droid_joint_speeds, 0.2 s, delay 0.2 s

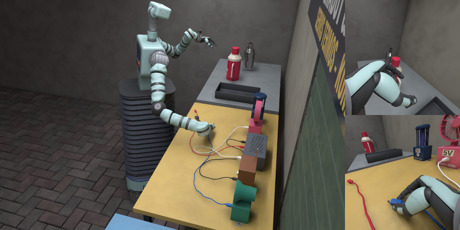R joints -12 44 24 74 139 -99 -2, 286 -467 10, -12 77 -62, 99 15 0, 3, tips 13 25 104, 14 45 105, 6 36 60. L joints 48 38 -18 131 60 -121 154, 519 146 350, 60 -60 -53, -71 -71 0, 32, tips 13 -9 104, 12 -70 105, 5 -37 62. Torso joints 284. Base. Camera -270 -2039 1033, 18 85 -49, 98 -21 1

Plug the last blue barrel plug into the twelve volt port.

[-0.23, -0.09, 0.30, 0.37, -0.17, 0.28, 0.29, 1.00, 0.000, 0.000, 0.000, -0.001, -0.006, -0.003, 0.000, 0.000, -0.007, 0.00, 0.00, 0.00, 0.00, 0.00, 0.00, 0.00, 0.61, 0.000, 0.000, 0.000, 0.000, 0.000, 0.000, 0.000, 0.000, 0.000, 0.000, 0.000, 0.000, 0.00]
